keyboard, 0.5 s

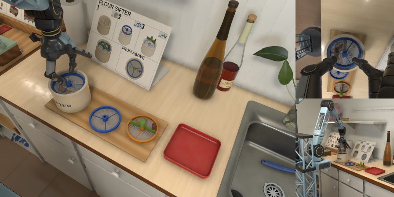R -293 603 627, 0 100 -1, 40 0 91, 44, tips 0 -35 176, 30 124 157, 0 33 178, -30 124 157. Camera 770, 3 76 65, 100 -4 0

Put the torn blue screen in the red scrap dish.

> f33 s1 x24 thumb 0 10 -1 index 0 -1 1 middle 0 -11 -2 ring 0 -1 1
